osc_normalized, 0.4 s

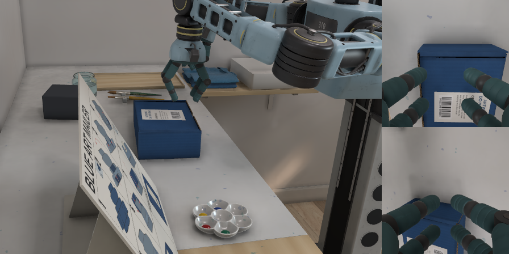R 449 -161 172, 38 1 -93, -92 -3 -38, 10, tips 18 -13 131, 19 13 131, -19 13 131, -19 -13 131. L 497 128 166, 4 0 -100, 100 3 4, 36, tips 18 26 131, 19 -26 131, -19 -26 131, -19 26 131. Base. Camera 635 1110 486, -15 -91 -38, -99 14 5

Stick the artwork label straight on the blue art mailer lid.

[-0.001, 0.002, 0.001, 0.000, 0.000, 0.000, 0.82, 0.000, 0.000, 0.000, 0.000, 0.000, 0.000, 0.000, 0.000, 0.000, 0.000, 0.000, 0.000, -0.041, 0.318, 0.139, 0.000, 0.000, 0.000, 0.35, 0.000, 0.000, 0.000, 0.000, 0.000, 0.000, 0.000, 0.000, 0.000, 0.000, 0.000, 0.000, 0.000, 0.000, 0.000]
